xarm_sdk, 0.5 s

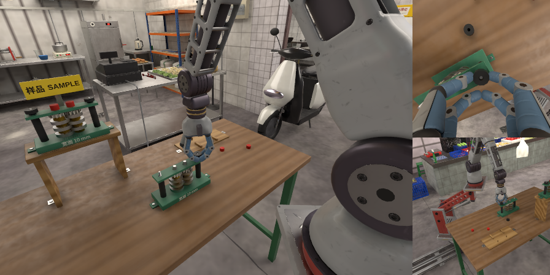R 562 -348 125, 0 0 -100, -96 -26 0, 24, tips 18 -20 146, 18 20 146, -18 7 142, -18 -7 142. Base. Camera 501 223 516, 5 -87 -49, -100 -5 -2
arm.set_servo_cartesian([561.6, -348.0, 124.8, -179.9, 0.1, -74.7])
arm.set_gripper_position(159)
arm.move_thumb(18.5, -19.7, 146.1)
arm.move_index(18.4, 20.0, 146.0)
arm.move_middle(-18.4, 6.5, 141.8)
arm.move_ring(-18.4, -6.7, 142.0)
base.move(0.0, 0.0, 0.0)

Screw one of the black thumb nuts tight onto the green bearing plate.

arm.set_servo_cartesian([575.1, -350.1, 123.9, -179.8, 0.5, -123.5])
arm.set_gripper_position(58)
arm.move_thumb(18.5, -8.5, 142.1)
arm.move_index(18.4, 2.4, 139.5)
arm.move_middle(-18.4, 2.6, 140.3)
arm.move_ring(-18.4, -2.7, 140.0)
